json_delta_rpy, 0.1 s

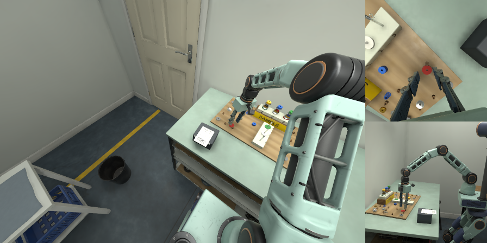R 571 213 65, 0 0 -100, -83 56 0, 44. Base. Camera -20 181 672, 50 38 -78, 61 -80 0

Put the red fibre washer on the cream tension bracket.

{"arm": {"position": {"x": -0.5, "y": 0.0, "z": -2.1}}}
